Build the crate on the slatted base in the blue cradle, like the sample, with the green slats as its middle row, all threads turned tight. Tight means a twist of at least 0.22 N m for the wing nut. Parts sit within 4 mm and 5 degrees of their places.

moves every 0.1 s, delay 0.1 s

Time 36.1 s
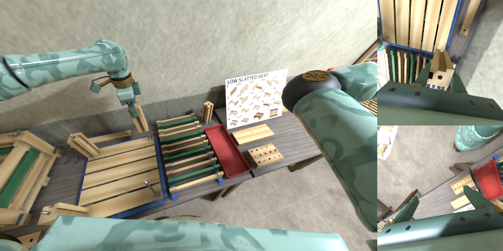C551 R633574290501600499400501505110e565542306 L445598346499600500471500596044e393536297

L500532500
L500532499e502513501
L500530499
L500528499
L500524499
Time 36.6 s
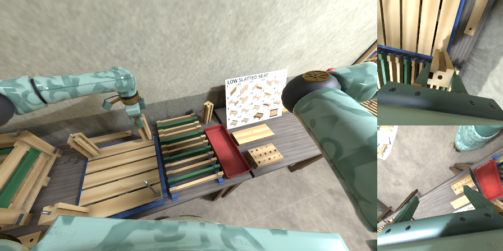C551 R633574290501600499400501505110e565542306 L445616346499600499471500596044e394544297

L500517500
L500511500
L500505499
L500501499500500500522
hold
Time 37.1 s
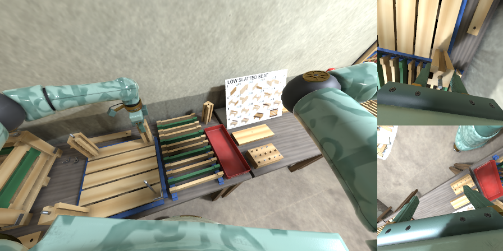C551 R633574290501600499400501505110e565542306 L445622346499600500471500596055e395548298

hold
hold
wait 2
Re498494501
Re494480501
Re491469500
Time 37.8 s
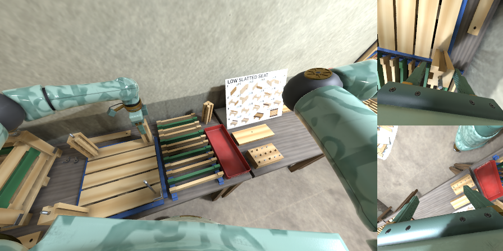C551 R633574290500600499400500505110e564537306 L445621346499600499471500596066e395547297

Re491464498
Re492462496
R500499499e494458492
Re498458490
Re500460488
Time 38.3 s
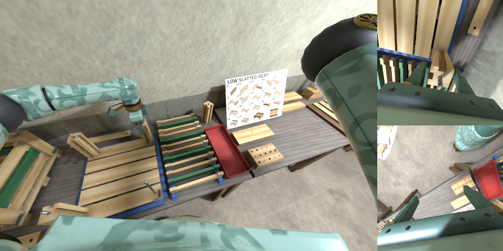C551 R633574290500600500400500505110e561516303 L445622346499600499471500596066e395547297

Re501459485
Re502473489
hold
R500499500
hold
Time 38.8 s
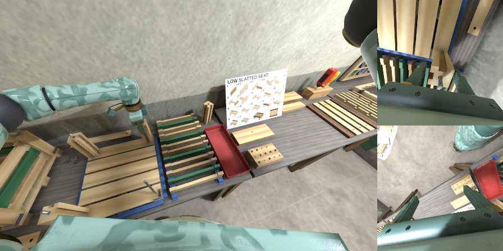C551 R633574290501600500400501505110e562505299 L445622346499600499471500596066e395547297

hold
Re500496498
Re502488494
R499500499e504481490
Re505479488
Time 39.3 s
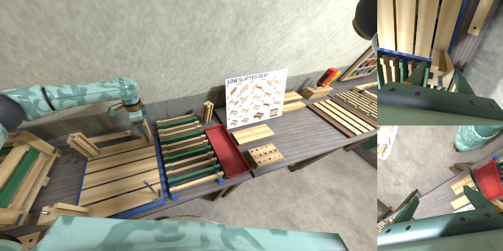C551 R633574290501600500400501505110e563500296 L445622346499600500471500596066e395547297

R500499499
Re502495497
hold
hold
R499502508500499500500 L500491499
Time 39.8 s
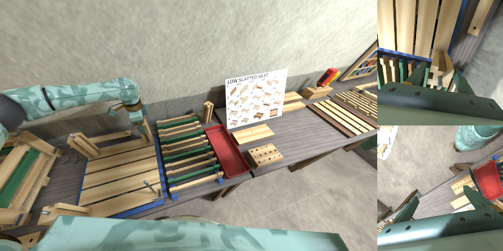C551 R633574290501600500400501505110e564496294 L445622346499600500471500596066e395547297

R497504518500498500460 L499480499
R494508531500496500460 L497470498500503500500
R492511542500495500467e494515508 L493464495500507500500
R491512548500494500500e495516508 L483469490500517500500
R491512550500493500500 L473478484500527500500
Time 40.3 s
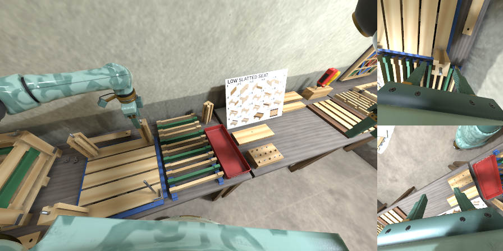C551 R630579309501600499400501498066e561503298 L441606343499600500484500599066e389540294

R490512551500493500500 L466482481499533500500
R491513551501494500500 L464483480499535500500
R491513551501494500500 L464484479500536500500
R491513551501494500500e510521507 L464484478500537501500
R491512550501494500500e515519505 L464484479499536501500
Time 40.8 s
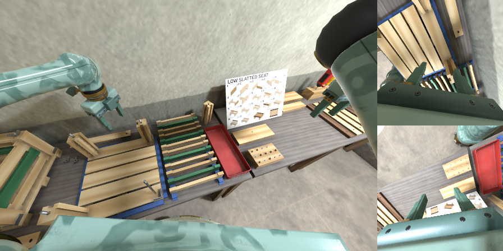C551 R625586338501600499401500485066e563516303 L422597332500600500548500588066e375539277

R493511546501494500500 L467485481499532500500
R494509535501495500500 L475488485500525500500
R497506523501497500500 L484492490500517500500
R499502511 L492496495499508500500
R500500503 L498499498
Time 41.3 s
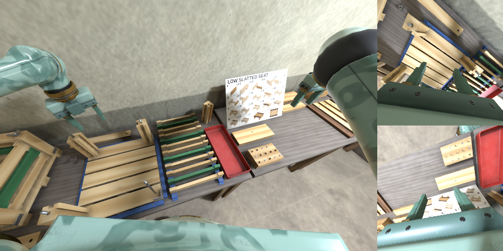C551 R622590354501600499402500478066e570525304 L410592326500600499579500561066e369538267

L500500500500500501500
hold
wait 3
R501499499
hold
R501499499
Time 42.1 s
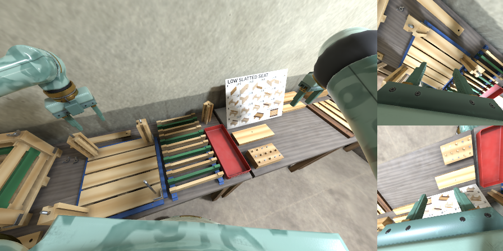C551 R623590354501600499402501478066e571525304 L410592326499600499579501561066e369538267

hold
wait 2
B499501507
B498503521
B497504535
B496506547
